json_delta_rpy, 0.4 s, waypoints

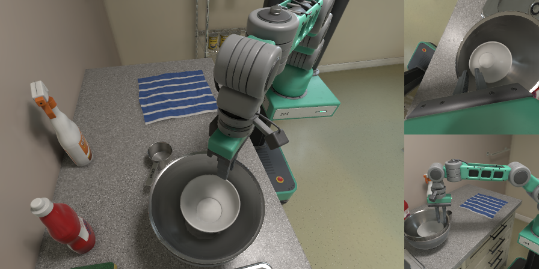R 533 -385 150, 2 -1 -100, 77 -63 2, 19. Camera 787 -479 571, -65 9 -75, 11 99 2

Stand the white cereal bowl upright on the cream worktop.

{"arm": {"position": {"x": 7.1, "y": -5.8, "z": -52.5}, "rotation": {"roll": -0.1, "pitch": 0.0, "yaw": 0.0}}}
